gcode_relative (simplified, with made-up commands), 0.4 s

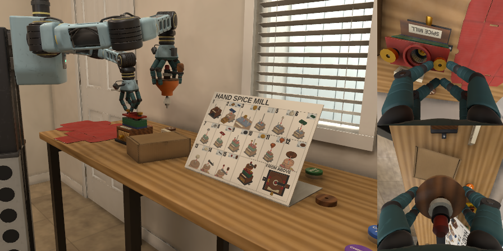R 490 -157 302, 0 0 -100, 92 39 0, 76, tips 19 -45 131, 19 47 131, -19 47 131, -19 -45 131. L 401 151 154, 7 4 -100, -55 84 -1, 22, tips 19 19 130, 19 -19 131, -19 -7 128, -19 7 128. Base. Camera 148 -1403 406, 32 92 -21, 95 -33 1

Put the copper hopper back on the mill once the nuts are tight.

T1 G91 G1 X0.0 Y0.0 Z0.0 A0.0 B0.0 C0.0 S61.4
T2 G91 G1 X-13.7 Y6.2 Z-0.4 A0.0 B0.1 C49.5 S31.9
T2 M100 (thumb) 0.0 4.6 0.1
T2 M100 (index) 0.0 -4.6 -0.2
T2 M100 (middle) 0.0 -13.4 2.6
T2 M100 (ring) 0.0 13.4 2.7
